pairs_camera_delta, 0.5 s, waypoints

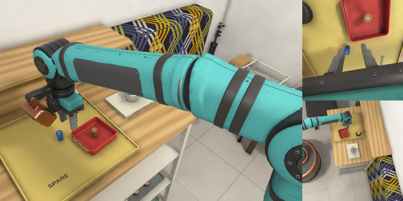R -253 65 723, -10 75 65, 78 46 -42, 41. Camera 1438, 10 -75 -65

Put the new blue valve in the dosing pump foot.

position x=-36 y=+2 z=-7 rotation rx=-0.2 ry=+1.2 rz=+0.9
